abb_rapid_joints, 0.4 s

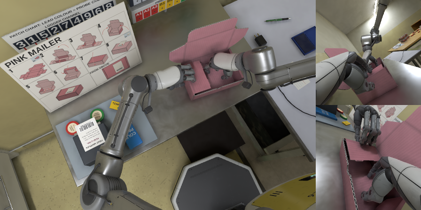R joints 47 46 -82 112 23 -47 53, 552 -70 18, 1 0 -100, 74 68 0, 30, tips 13 17 134, 17 79 135, 7 47 79, -11 43 71. L joints 29 40 -36 96 115 -54 -71, 547 64 74, -1 -61 -79, 0 79 -61, 24, tips 15 -28 134, 25 -72 135, 6 -63 131, -12 -74 131. Torso joints 883. Base. Camera 260 298 975, 26 -10 -96, -37 -93 0
T_ROB_R: MoveAbsJ [47.0,46.2,-82.1,112.4,23.0,-47.1,52.7], vmax, fine, tool0;
T_ROB_R: g_MoveTo 29.9;
T_ROB_R: Set_thumb [13.1,17.2,133.7];
T_ROB_R: Set_index [16.6,79.5,134.7];
T_ROB_R: Set_middle [6.5,47.3,78.6];
T_ROB_R: Set_ring [-10.6,43.5,70.6];
T_ROB_L: MoveAbsJ [28.5,39.6,-36.3,96.4,115.4,-53.9,-71.4], vmax, fine, tool0;
T_ROB_L: g_MoveTo 23.7;
T_ROB_L: Set_thumb [14.8,-27.8,134.5];
T_ROB_L: Set_index [24.8,-72.3,135.2];
T_ROB_L: Set_middle [6.2,-63.2,130.9];
T_ROB_L: Set_ring [-11.5,-74.1,130.9];
Set_torso [883.0];
Set_base [0.0,0.0,0.0];

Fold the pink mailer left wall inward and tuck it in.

T_ROB_R: MoveAbsJ [46.3,45.7,-82.3,111.0,22.6,-46.2,52.6], vmax, fine, tool0;
T_ROB_R: g_MoveTo 29.8;
T_ROB_R: Set_thumb [13.1,20.1,133.8];
T_ROB_R: Set_index [16.6,82.9,135.5];
T_ROB_R: Set_middle [6.5,47.3,78.8];
T_ROB_R: Set_ring [-10.6,43.5,70.7];
T_ROB_L: MoveAbsJ [37.6,43.3,-50.2,104.7,93.7,-48.9,-47.2], vmax, fine, tool0;
T_ROB_L: g_MoveTo 36.0;
T_ROB_L: Set_thumb [15.0,-27.6,134.5];
T_ROB_L: Set_index [24.7,-73.9,135.2];
T_ROB_L: Set_middle [6.2,-86.3,138.1];
T_ROB_L: Set_ring [-11.5,-73.6,130.7];
Set_torso [881.8];
